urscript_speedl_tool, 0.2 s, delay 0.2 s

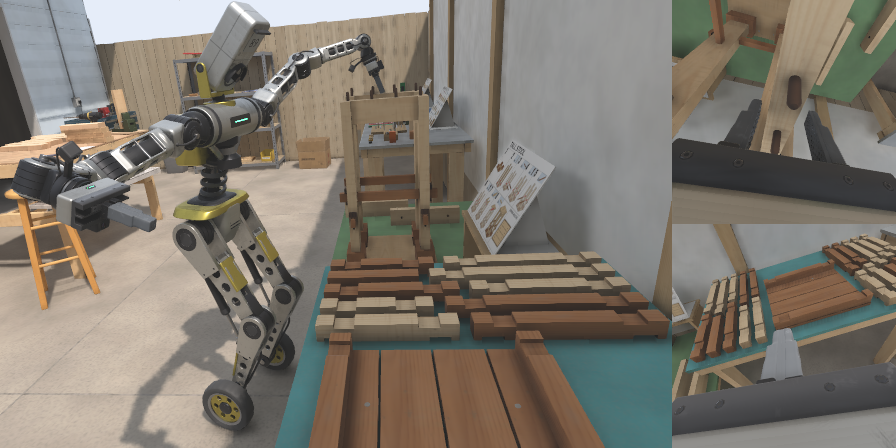R -329 221 673, 90 37 -22, -23 -2 -97, 0. L 188 130 1981, 34 94 -4, 10 0 99, 52. Base. Camera 855, -3 35 94, 100 8 0

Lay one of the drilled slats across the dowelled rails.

speedl(in_tool([0.000, 0.000, 0.000, 0.00, 0.00, 0.00]), a=5) # right
rq_move(255) # right
speedl(in_tool([0.000, 0.003, -0.001, 0.00, 0.00, 0.00]), a=5) # left
rq_move(135) # left
set_base([0.000, 0.000, 0.00])
